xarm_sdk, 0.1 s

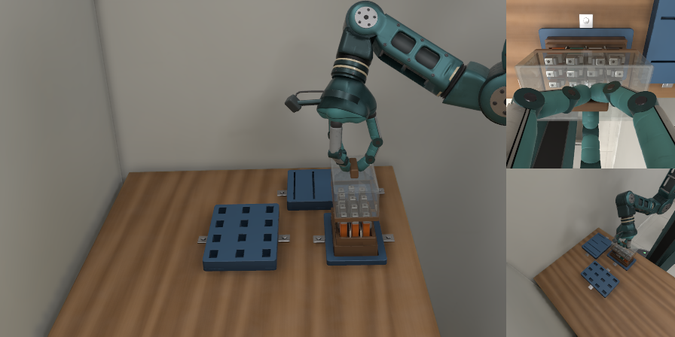R 335 195 154, -1 -3 -100, 27 -96 2, 7, tips 0 -8 148, 7 4 152, -17 10 152. Base. Camera -398 1017 686, 69 -57 -44, -66 -75 -6
arm.set_servo_cartesian([335.3, 195.4, 154.1, 178.7, 1.2, 15.6])
arm.set_gripper_position(43)
arm.move_thumb(0.0, -8.4, 148.2)
arm.move_index(6.6, 3.8, 151.8)
arm.move_middle(-17.4, 10.0, 152.2)
base.move(0.0, 0.0, 0.0)

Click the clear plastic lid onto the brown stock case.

arm.set_servo_cartesian([334.6, 195.2, 133.4, 179.0, 1.0, 15.5])
arm.set_gripper_position(122)
arm.move_thumb(-1.0, -0.4, 144.1)
arm.move_index(-31.4, -7.2, 118.8)
arm.move_middle(24.6, -7.9, 117.3)
base.move(-0.2, 0.0, 0.0)
